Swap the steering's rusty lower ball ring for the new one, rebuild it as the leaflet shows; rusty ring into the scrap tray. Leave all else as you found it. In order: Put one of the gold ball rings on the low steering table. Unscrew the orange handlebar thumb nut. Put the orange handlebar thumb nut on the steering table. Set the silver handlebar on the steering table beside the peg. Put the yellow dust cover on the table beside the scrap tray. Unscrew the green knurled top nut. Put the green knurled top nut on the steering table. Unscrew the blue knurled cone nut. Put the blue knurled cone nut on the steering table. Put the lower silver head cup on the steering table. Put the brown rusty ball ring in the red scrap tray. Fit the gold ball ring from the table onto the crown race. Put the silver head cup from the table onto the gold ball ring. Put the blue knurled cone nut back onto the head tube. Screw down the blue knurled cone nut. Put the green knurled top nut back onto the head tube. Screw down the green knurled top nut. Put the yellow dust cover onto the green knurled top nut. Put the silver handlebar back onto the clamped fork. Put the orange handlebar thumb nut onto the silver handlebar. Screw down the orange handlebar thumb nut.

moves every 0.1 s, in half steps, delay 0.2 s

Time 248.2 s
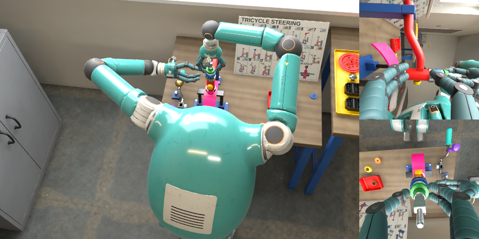C558 R510848526499600500400499507038t500472645i512526646m488527647e578785495 L495872541599502483501400499042t500530646i512471647m488471647e393824513

R500500500500382500500
R500498500500382500500e502514504
R500500500500382500500
R500500500500382500500e499514504
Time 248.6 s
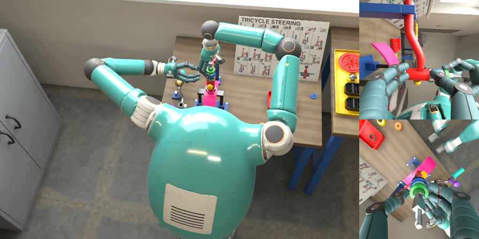C558 R510848526500600500433500426038t500472645i512526646m488527647e579790497 L495872541599502483501400499042t500530646i512471647m488471647e393824513

R500502500501382498500t500502500i500498500m500497500e499506502
R500500500501382498500t500505500i500495500m500495500
R500500500500386500500m500495500e500510503
R500500500500422500500t500499500i500495500m500496500
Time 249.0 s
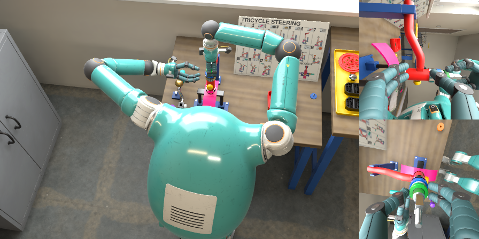C558 R510848526500600500516500401037t500472645i512526646m488526647e579793497 L495872541599502483501400499042t500530646i512471647m488471647e393824513

R498500499500472500500t500504498i500498499m500497499
R500502500500536500500t500513496i500493497m500491497
R500500500500588500500t500519494i500489496m500488496
R500500500500612500500t500514496i500492498m500491497e502482494
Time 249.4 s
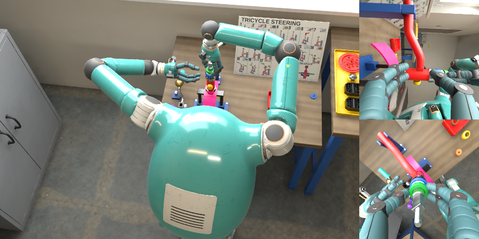C558 R510848526500600500566500425031t500473645i512522646m488522647e579794498 L496872541599502483501400499042t500530646i512471647m488471647e393824513

R500500500500618500500t500516495i500490497m500488496
R501498498500618500500t500514496m500489497e499480494
R501500498500618500500t500516494i500489497m500488496
R501500498500618500500t500515495e500478493
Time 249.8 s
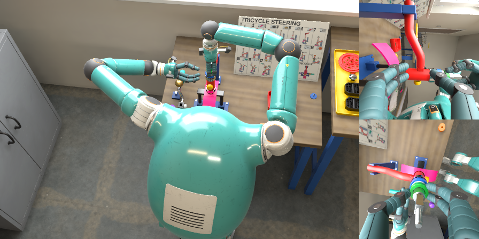C558 R510848526500600500496500400028t500476645i512521646m488521646e579792497 L495872541599502483501400499042t500530646i512471647m488471647e393824513

R501500498500618500500t500518494i500488497m500487496
R501498498500618500500t500520493i500486496m500485495e499476492
R501498498500618500500t500521492i500486495m500484495
R501500498500618500500t500520492e494474491
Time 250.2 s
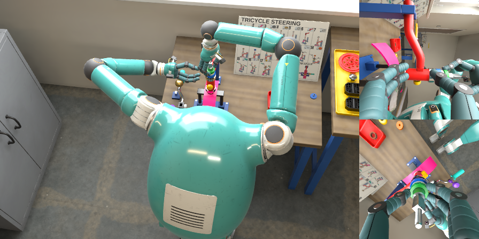C558 R510848526500600500419500441028t500476645i512521646m488521646e578787496 L495872541599501483501400499042t500530646i512471647m488471647e393824513

R501500498500618500500i500485495
R501498498500618500500
R500498500500618500500e492474490
R498500499500618500500
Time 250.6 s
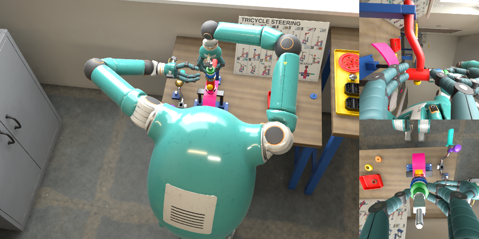C558 R510848526500600500404500526027t500477645i512521646m488521646e577782494 L495872541599502483501400499042t500530646i512471647m488471647e393824513

R498498499500618500500t500515495i500488497m500487496e489470488
R501498498500618500500t500513496i500490497m500489497
R500500500500618500500e486468485
R500500500500618500500t500514495i500489496m500488496
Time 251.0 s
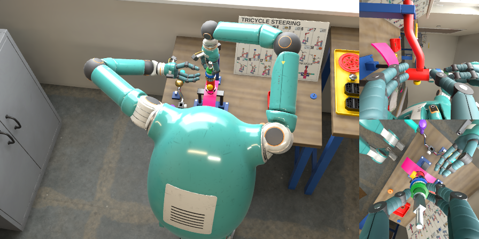C558 R510848526500600500461500592028t500477645i512521646m488521646e575776492 L496872541599502483501400499042t500530646i512471647m488471647e393824513

R500498500500618500500
R500498500500618500500e483468483
R501498498500618500500t500512496i500491497m500490497
R501498498500618500500t500505499i500496499m500496499e475468480
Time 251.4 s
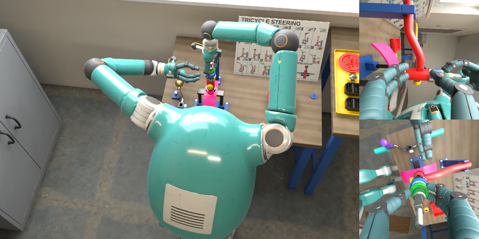C558 R510848526500600500547500588028t500476645i512521646m488521646e572770489 L495872541599501483501400499042t500530646i512471647m488471647e393824513

R500498500500616500500t500499500i500501500m500501500
R500498500500578500500t500498500i500502500m500502500
Rt500498500i500503500m500503500
R500500497500466500500t500498500e518518513
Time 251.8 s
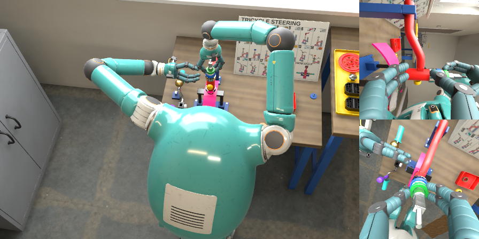C558 R510848526500600500598500519030t500475645i512522646m488522647e567764485 L495872541599502483501400499042t500530646i512471647m488471647e393824513

R498500499500412500500i500502500m500502500
R502502501500388500500t500500499
R502502501500384500500i500501500m500502500e523532516
R500500500500382500500t500499500i500501500
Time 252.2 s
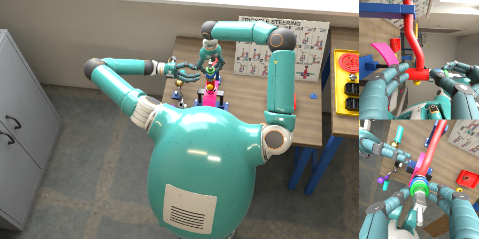C558 R510848526500600500593500537036t500472645i512525646m488525647e570767487 L495872541599502483501400499042t500530646i512471647m488471647e393824513

R500500500500382500500t500499501i500501500e518528513
R500500500500382500500
R500500500500382500500e512524511
R500502500500382500500
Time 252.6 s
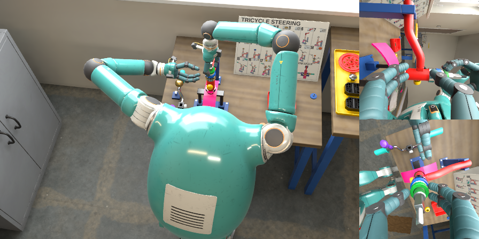C558 R510848526500600500529500596037t500472645i512526646m488527647e574774491 L495872541599502483501400499042t500530646i512471647m488471647e393824513

R500500500500382500500
R500502500500382500500e508526510
R500500500500384500500
R498500499500382500500
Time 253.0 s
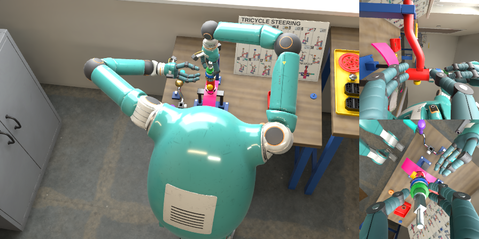C558 R510848526500600500443500582038t500472646i512526646m488527647e577780493 L495872541599502483501400499042t500530646i512471647m488471647e393824513

R500500500500382500500e504522508
R500500500500382500500
R500500500500382500500e504518505
R500502500500382500500
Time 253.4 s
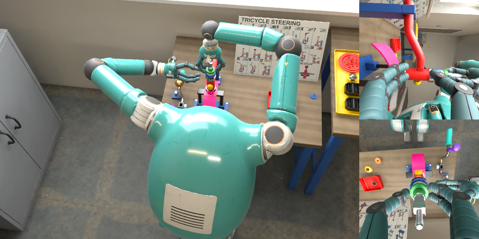C558 R510848526500600500400500507038t500472646i512526646m488527647e578785495 L495872541599502483501400499042t500530646i512471647m488471647e393824513

R500500500501382498500
R500500500500382500500e501518506
R500500500500382500500
R500500500500382500500e499514504
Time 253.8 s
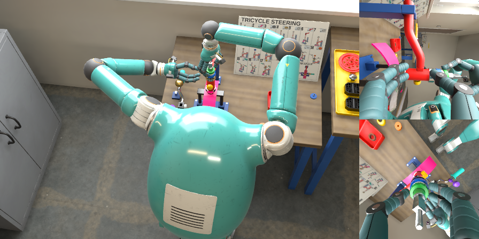C558 R510848526500600500433500426038t500472646i512526646m488527647e579790497 L495872541599502483501400499042t500530646i512471647m488471647e393824513

R500502500500382500500t500503500i500498500m500497500
R500500500500382500500t500506500i500495500m500495500
R500500500500386500500m500495500e502514504
R498500499500422500500t500500499i500496500m500495500
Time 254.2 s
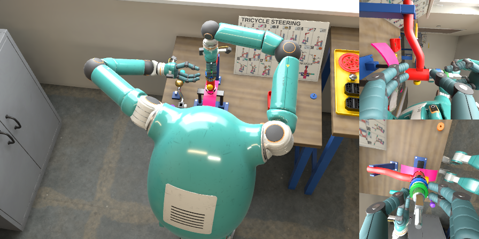C558 R510848526500600500516500401037t500472646i512526646m488526647e579794498 L495872541599501483501400499042t500530646i512471647m488471647e393824513

R498500496500468500500t500506498m500497499
Rt500514495i500493498m500492497
R498500499t500523492i500488495m500487495
R498500499500504500500t500523491i500487495m500486495
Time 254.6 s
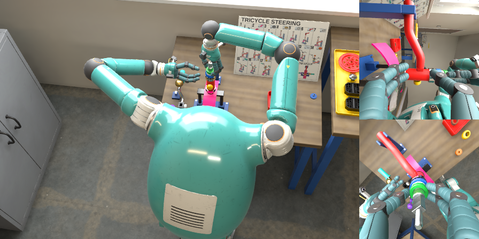C558 R510848526500600500567500426031t500474646i512521646m488522647e579796498 L495872541599502483501400499042t500530646i512471647m488471647e393824513

R500500497500540500500t500523491i500487495m500485495
R500498497500586500500e500486497
R500498497500612500500m500484495
R500500497500618500500e499478494
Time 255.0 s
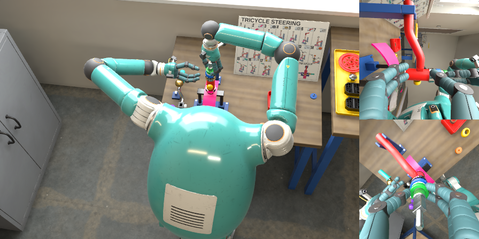C558 R510848527500600500558500418027t500476645i512520646m488521646e579796498 L495872541599502483501400499042t500530646i512471647m488471647e393824513

R500498497500618500500
R500498497500618500500
R498498499500616500500e500478493
R498498499500616500500
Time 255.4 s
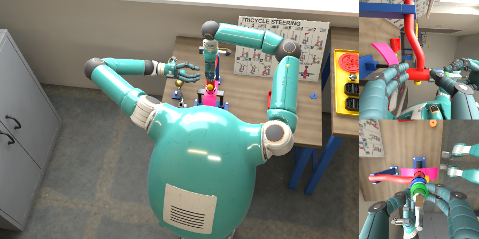C558 R510848526500600500475500403027t500476645i512520645m488521646e579792497 L496872541599502483501400499042t500530646i512471647m488471647e393824513

R498498499500616500500e497478493
R498498499502616501500
R498498499502616501500e499476492
R500498500500616500500
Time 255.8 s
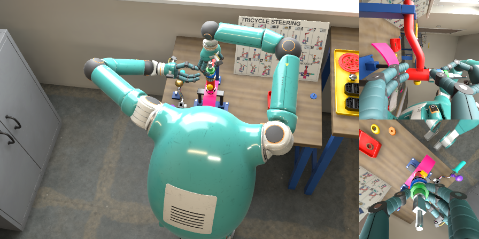C558 R510848526500600500410500457027t500476645i512520645m488521646e579788496 L495872541599502483501400499042t500530646i512471647m488471647e393824513

R499498502500616500500e490476493
R499498502500616500500
R500498500499618502500e492472490
R502498501499616502500
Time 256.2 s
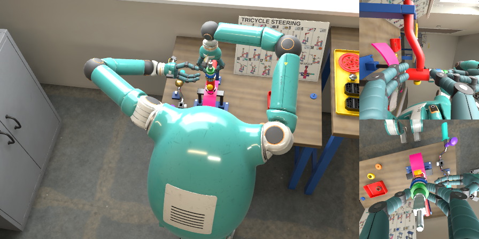C558 R510848526500600500409500542027t500477645i512520646m488522646e577783495 L495872541599502483501400499042t500530646i512471647m488471647e393824513

R502498501500596500500
R502498501501574498500
R502498501500562500500e493482493
R502498501500558500500
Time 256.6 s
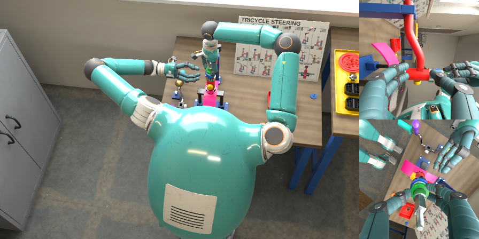C558 R510849526500600500470500595027t500477645i512520646m488522646e576779493 L495872541599501483501400499042t500530646i512471647m488471647e393824513

R502498501500558500500
R502498501500558500500
R503498500500540500500
hold
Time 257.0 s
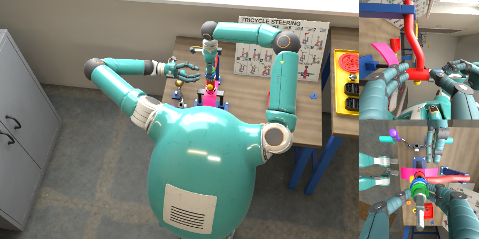C558 R509849526500600500516500599027t500477645i512520646m488522646e575775491 L495872541599501483501400499042t500530646i512471647m488471647e393824513

hold
hold
hold
R503498500500522500500t500521492m500483494e496488495
R503498500500544500500
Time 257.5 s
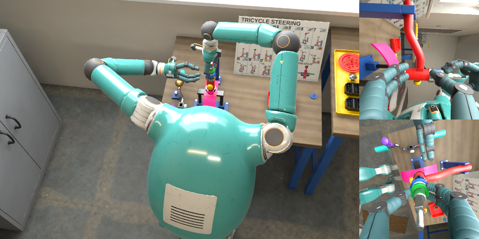C558 R509849526500600500533500594027t500477645i512520646m488522646e574775491 L495872541599501483501400499042t500530646i512471647m488471647e393824513

R503498500500550500500
R503498500500548500500
R503498500500530500500
R503498500500512500500
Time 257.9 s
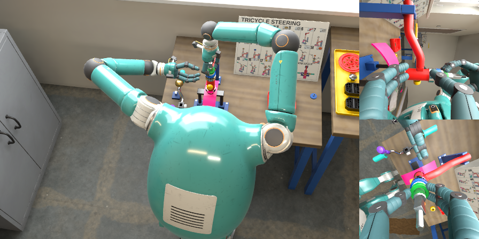C558 R509849526500600500556500583027t500477645i512520646m488522646e573772490 L495872541599501483501400499042t500530646i512471647m488471647e393824513

hold
hold
hold
Rt500511497i500493498m500491497
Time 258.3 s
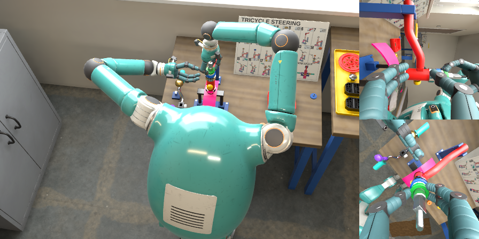C558 R509849526500600500566500575027t500477645i512520645m488522646e573772490 L495872541599501483501400499042t500530646i512471647m488471647e393824513

R504498498498502499500t500499500i500499500m500499500
Rt500499500i500502500m500501500
R501498498500500500500t500498500i500503500m500503500
Rt500497500i500504500m500504500
R501496498t500493500i500508500m500508500 L496500499500500503500t500504500i500496500m500496500
R501476498i500508500e497484490 L473496501502500518500t500505500i500495500m500494500
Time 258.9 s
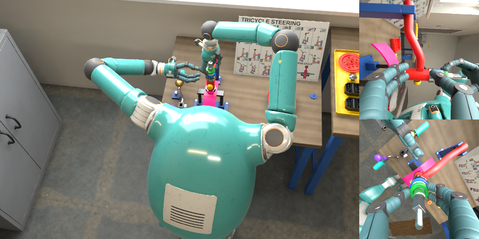C558 R510848526500600500567500574032t500474646i512522646m488524647e573772490 L495872541599502483501400499042t500530646i512471647m488471647e393824513

R500450500 L447490502505500535500t500505500i500495500
R500434500 L423484502509502550500
R500430500 L411484501509502560500
R500430500i500501501e503488492 L420490500510500563500
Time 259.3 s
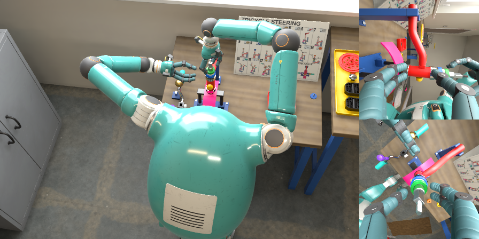C558 R510843526500600500567500574046t500468646i512530646m488531647e573769488 L489871541597515483515401497050t500534646i512467647m488467647e390816509

R503432500500498500500e506494495 L437496495509500560500
R517448497500490500500 L459504493508500552500
R532464493500480500500 L480512491508500545500
R555480487500462500500 L496516485507500546500
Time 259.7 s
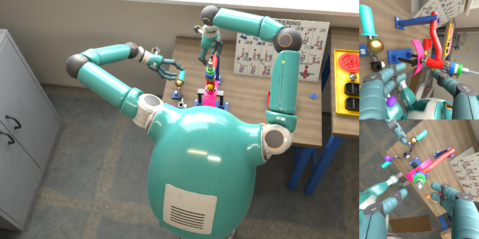C558 R510827526500600500566500575048t500467646i512532647m488532647e574765486 L472870541581557486557418490053t500536646i512466647m488466647e383800498

R580494480498446499500 L505522479506500551500
R594504478498440499500e589512474 L517532473509502557500
R598512476500440500500e591516468 L526542467511502561500
R599520474500442500500e590524465 L531554466513498562500e572520592
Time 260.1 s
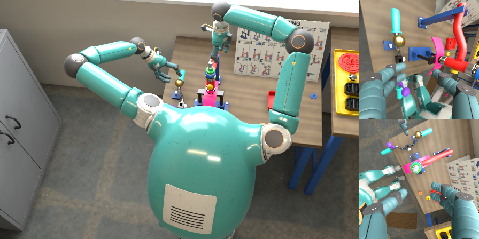C558 R522822523500600500543500590048t500467646i512532647m488532647e585766483 L469874537555583490581444486053t500536646i512465647m488466647e384798498

R602530473498446499500e590534463 L532570469513498562500
R602536476498450499500e584534456 L525582481510498546500
R600540475500452500500 L515594489506498526500
R596542474501452498500 L505584493
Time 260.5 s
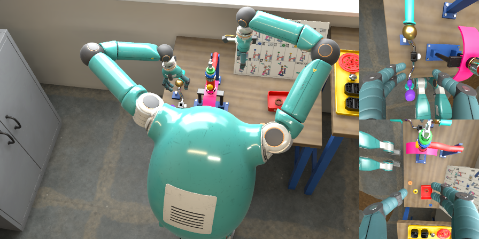C558 R544826518500600500501500600048t500467646i512532647m488532647e606771475 L475886530512599497598488483053t500536646i512465647m488466647e399803517

R595546476500452497500 L500564497
R590556475498452499500 L498536499500500500500
R584568478498450499500e551540448 L500512500
R571580482500448500500e540534453
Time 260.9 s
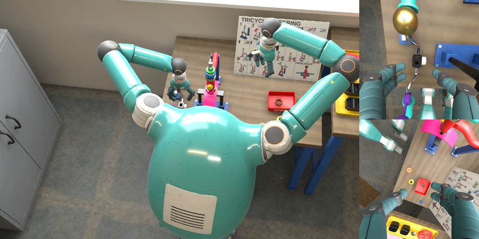C558 R566836512500600500464500593048t500467646i512532647m488532647e623780463 L476904528500600500599500483053t500536646i512465647m488466647e409813525

R560590484500450500500
R546596486498452499500
R536602491498452499500
R523606494500454500500
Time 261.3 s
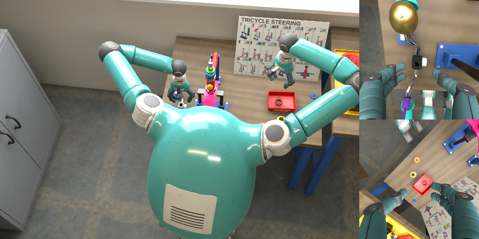C558 R582853508499600500432500573048t500467646i512532647m488532647e633789453 L476905528500600500599500483053t500536646i512465647m488466647e409814525

R517610497503458500500
R512610496501458498500e502538514
R513608495500458500500
R512608496500458500500
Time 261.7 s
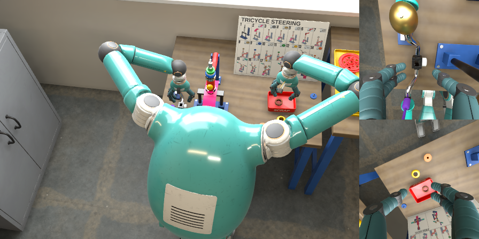C558 R588877507500600500411500546048t500467646i512532647m488532647e636799452 L476905528500600500599500483053t500536646i512465647m488466647e409814525

R512608496500458500500 L500500500
R512592496500464500500
R510570497502474501500
R504540498503484500500
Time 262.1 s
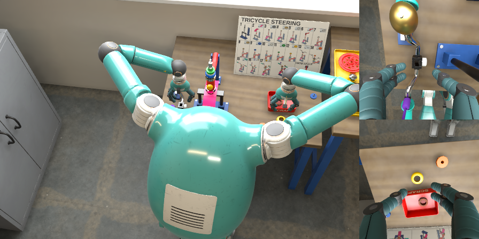C558 R591901506500600499401500515048t500467646i512532647m488532647e635809456 L476905528500600500599500483053t500536646i512465647m488466647e409814525

hold
R500500500500500500500
hold
hold
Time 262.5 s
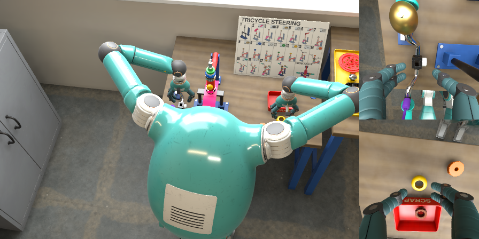C558 R592911506500600500400500501048t500467646i512532647m488532647e635815457 L476905528500600500599500483053t500536646i512465647m488466647e409814525

hold
R500500500
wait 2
R500518500e495506507
R500534497e494510513
R498538499e494518513
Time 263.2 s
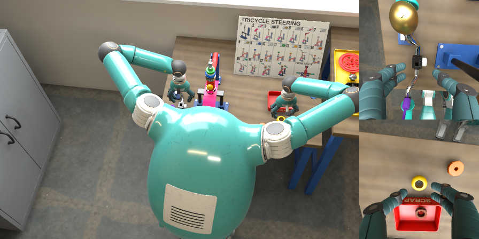C558 R592912506500600500400500502048t500467646i512532647m488532647e635814457 L476905528500600500599500483053t500536646i512465647m488466647e409814525

R500536500
R502526501
R501524498t500504500i500495500m500496500
R500512500t500505500i500494500m500495500
